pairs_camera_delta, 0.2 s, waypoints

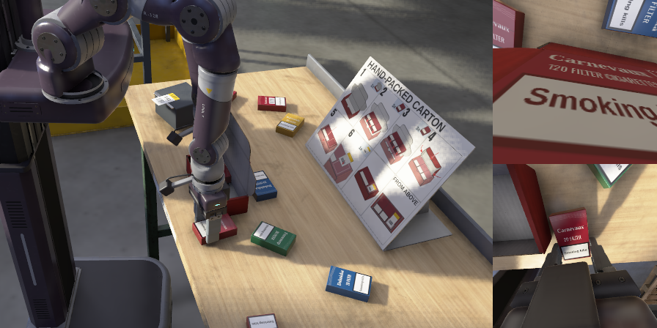R -89 142 1177, -6 79 61, 45 57 -69, 54. L -100 22 1325, -7 79 61, 34 60 -73, 54. Base. Camera 858, 7 -79 -61

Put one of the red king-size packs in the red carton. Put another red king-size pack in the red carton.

R: position x=+0 y=+0 z=+0 rotation rx=+0.0 ry=+0.1 rz=+0.0 grip=-3 | L: position x=+0 y=+0 z=+0 grip=-2 | base forward=+0 left=+0 turn_left=+0.0
